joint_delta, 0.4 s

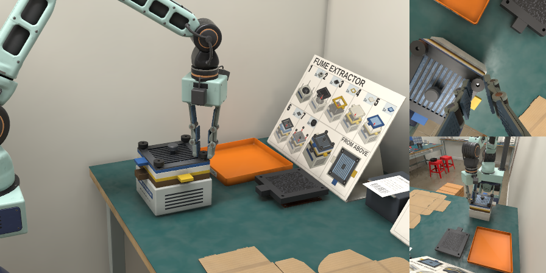R joints -21 31 -27 95 17 58 119, 544 3 156, 0 0 -100, 75 -66 0, 24. Torso joints 327. Base. Camera -48 -1366 806, 37 85 -38, 92 -39 1

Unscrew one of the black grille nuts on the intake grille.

R587482616502432489032495 B500500500
